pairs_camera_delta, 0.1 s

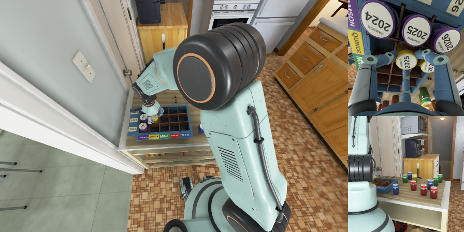R -119 5 690, 1 48 88, 19 -86 47, 41, tips 0 -28 146, 25 15 146, -24 14 146. Base. Head -4 58. Camera 684, 0 -53 -85

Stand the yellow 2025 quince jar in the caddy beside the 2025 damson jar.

position x=+0 y=+1 z=+2 rotation rx=+0.1 ry=-0.1 rz=+0.0 grip=-15 thumb thumb_x=+0 thumb_y=+16 thumb_z=-6 index index_x=-21 index_y=-11 index_z=-9 middle middle_x=+20 middle_y=-10 middle_z=-9 | head pan=-0.1 tilt=-0.1
